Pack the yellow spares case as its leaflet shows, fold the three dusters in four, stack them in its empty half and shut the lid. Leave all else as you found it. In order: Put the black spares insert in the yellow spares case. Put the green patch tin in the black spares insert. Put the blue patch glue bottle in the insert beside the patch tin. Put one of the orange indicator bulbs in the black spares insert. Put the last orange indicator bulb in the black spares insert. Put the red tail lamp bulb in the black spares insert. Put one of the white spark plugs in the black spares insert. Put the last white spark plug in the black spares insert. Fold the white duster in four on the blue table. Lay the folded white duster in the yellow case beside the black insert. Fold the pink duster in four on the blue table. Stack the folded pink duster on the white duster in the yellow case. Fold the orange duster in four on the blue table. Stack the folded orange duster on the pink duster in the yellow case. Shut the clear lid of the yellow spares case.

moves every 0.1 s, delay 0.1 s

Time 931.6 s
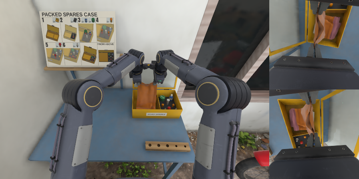C542 R530615396492595531501469595003e553548302 L504614397508595531499531405003e459556310 E500541

R500506506 L500507506501500500500
R500504503 L499504504
R499501501
hold
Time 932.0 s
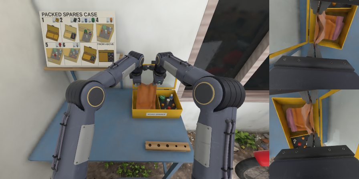C542 R530617398492594532501468595003e553549304 L504617399508594532499532405003e460558312 E500541

R500499499 L500499499
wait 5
R500501501 L500501501
R500503503 L500504503501500500500
R499507506501500500500 L499507506
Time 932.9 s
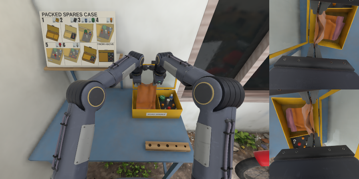C542 R530617399492594532501468595003e552550305 L504617400508594532499532405003e460558312 E500541

R499509507 L499509507501500500500
R500509508501500500500 L500509507501500500500
R500509508502500500500 L499509508502500500500
R500509508 L499509508
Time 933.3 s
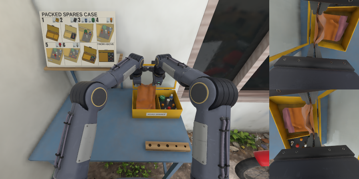C542 R530621403492594534501466594003e552553307 L504621403508594533499534406003e461562315 E500541

R500509508 L499510508501500500500
R500509508501500500500 L500509509501500500500
R500509508502500500500 L500509508
R500509508 L499509507502500500500
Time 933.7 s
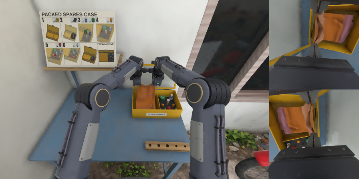C542 R530626407492593535501465594003e551556311 L504626407508593535499535406003e463566317 E500541

R500509508 L499509508
R500509508501500500500 L499509508
R500509507502500500500 L500509507501500500500
R500508503 L500508503
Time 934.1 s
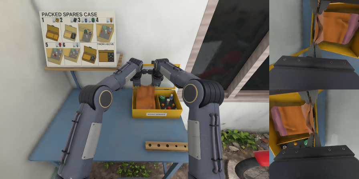C542 R531631411492593536501464593003e551560314 L504630411508593536499536407003e464570320 E500541

R500507499 L499507500
R499506498 L499507498
R499507498 L499507497
R500507498 L500506498
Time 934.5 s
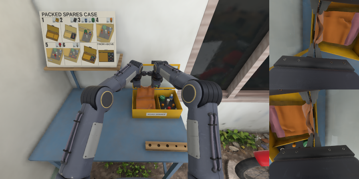C542 R530634411492592537501463593003e551560314 L504634412508593537499537407003e464570320 E500541

R500506497 L500505497
R500504494 L499504493
R500501490 L499501490
R500499489 L500500489
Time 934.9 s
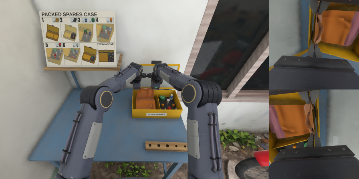C542 R531637410492593537501463593003e551559313 L504637410508593537499537407003e463568319 E500541

R500499489 L500500489
R499500489e496494495 L499500489
R499500489e496494495 L499500489
R499500489e500495496 L499500489
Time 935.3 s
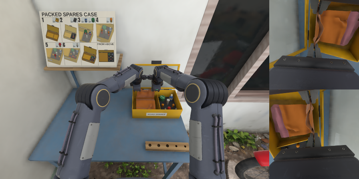C542 R530637405492592537501463593003e551555310 L504637406508593537499537407003e461564317 E500541

R500500490 L500500490
R500499493 L500500493
hold
hold
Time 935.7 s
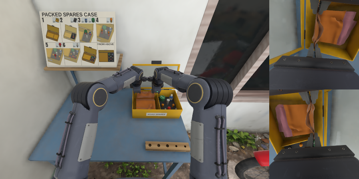C542 R530637402492592537501463593003e551554309 L504637403508593537499537407003e461562315 E500541

hold
hold
hold
R500501495 L499501495
R500504491 L499503491
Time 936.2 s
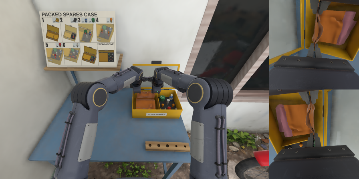C542 R530637402492592537501463593003e551553308 L504637402508593537499537407003e461562315 E500541

R499504489 L500504489
R500503489 L499504489
R500504489 L499504489
R500505489 L500504490
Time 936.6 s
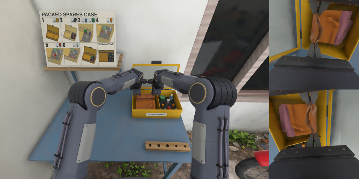C542 R530639398492592537501463593003e552551306 L504639398508593537499537407003e460559313 E500541

R500504490 L500504490
R500504490 L499504489
R499505491 L499505490
R499506492 L500506492
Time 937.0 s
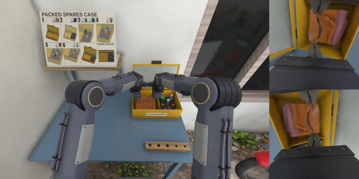C542 R530642394492592537501463593003e552550304 L504642394509593537499537407003e459557311 E500541

R500507493 L500507493
R500507493 L500507493
R499507492 L499507493501500500500
R499506493 L499507493
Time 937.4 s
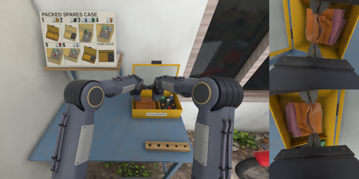C542 R530645391492592537501463593003e552549304 L504645391508593537499537407003e460556310 E500541

R500506493 L499506493
R500507493501500500500 L500506493
R500506494 L500506495
R500505496 L500505496
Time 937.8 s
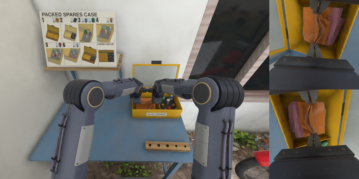C542 R530649388492592538501462593003e552549304 L504648389508592537499538407003e460556310 E500541

R500505497 L500505496501500500500
R500505497 L499505496
R499505496 L499505496
R499505496 L500504497
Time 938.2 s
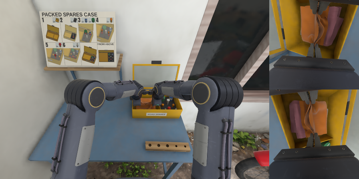C542 R530651387492592538501462592003e552550304 L503651387509592538499538408003e461556310 E500541

R500505496501500499500 L500505497
R500504497 L500505496
R499503497 L499503497
R500502498 L499502498
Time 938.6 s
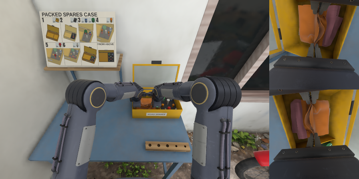C542 R530653386493592539501461592003e551550304 L504653386509592538499538408003e462556310 E500541

hold
hold
L500499499501500500500
hold
